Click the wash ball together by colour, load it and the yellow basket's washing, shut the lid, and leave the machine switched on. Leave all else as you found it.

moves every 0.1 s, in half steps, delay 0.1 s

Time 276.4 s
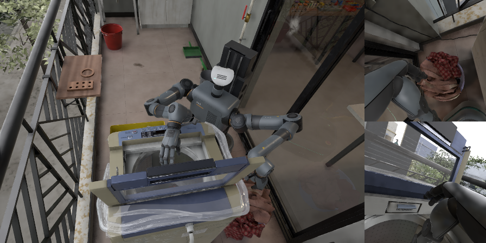C551 R505716368511585448460456419095t517487622i529601625m506597628r483595624e473745473 L613770372479581554437446556090t517508623i528403626m506399625r483399621e666715431

Rm500506498r499507498
R494498510m500506498r499506498
R482492532501500498500m500506499r499506498
R469486556500502494500m500504499
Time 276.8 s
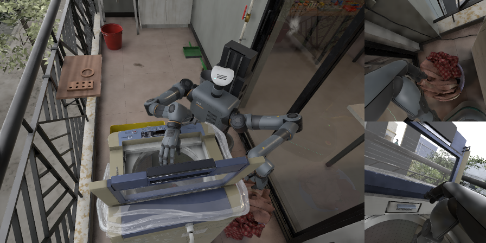C551 R504716370511585449460456419096t517487622i529602625m506604625r482603622e472746474 L613770372479581554437446556090t517508623i528403626m506399625r483399621e666715431

R459478577500500492500
R451476588500500492500e454514554
R450476592500500492500
R450478592500500492500
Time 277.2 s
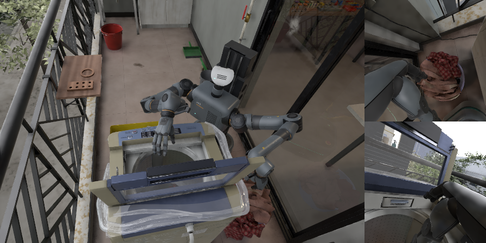C551 R497712384515584448457458420096t517487622i529602625m506607625r482607621e465749482 L613770372479581554437446556090t517508623i528403626m506399625r483399621e666716431

R448482593500500492500
R446490591502500493500
R443500590502500493500
R441510588500498494500
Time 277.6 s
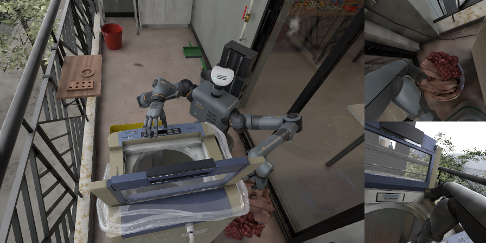C551 R484709407520583448454461420096t517487622i529602625m506607625r482607621e457755498 L613770372479581554437446556090t517508623i528403626m506399625r483399621e666716431

R440522584500498494500
R439532581
R440542576503498497500
R441550572503498497500
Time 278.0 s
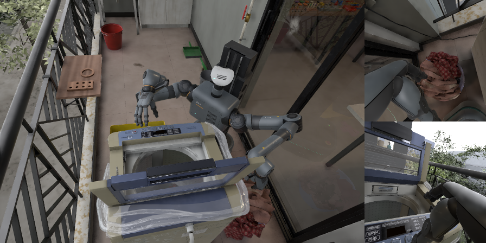C551 R471714425524582447454462420096t517487622i529602625m506607625r482607621e454766512 L613770372479581554437446556090t517508623i528403626m506399625r483399621e666716431

R439556568501498496500
R440560564
R442562563501498498500
R446564562
